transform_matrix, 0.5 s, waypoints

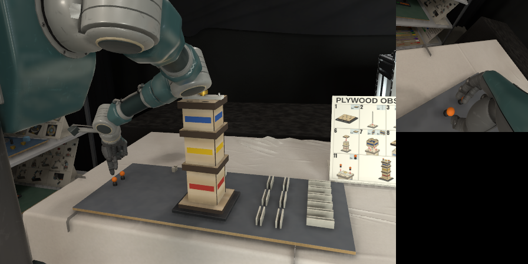R 521 220 78, 0 0 -100, 87 50 0, 28, tips 15 25 124, 24 68 125, 6 68 126, -10 40 66, -21 40 60. Base. Camera -336 -407 498, 90 33 -29, 33 -94 -5
matrix: -0.496 0.869 -0.001 0.521 0.869 0.496 -0.002 0.220 -0.001 -0.002 -1.000 0.078; gripper: 0.028; thumb: 0.015 0.025 0.124; index: 0.024 0.068 0.125; middle: 0.006 0.068 0.126; ring: -0.010 0.040 0.066; little: -0.021 0.040 0.060
base: 0.000 0.000 0.000

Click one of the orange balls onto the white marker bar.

matrix: -0.495 0.869 -0.001 0.520 0.869 0.495 -0.001 0.218 -0.001 -0.002 -1.000 0.044; thumb: 0.015 0.025 0.125; index: 0.024 0.068 0.126; little: -0.021 0.040 0.059
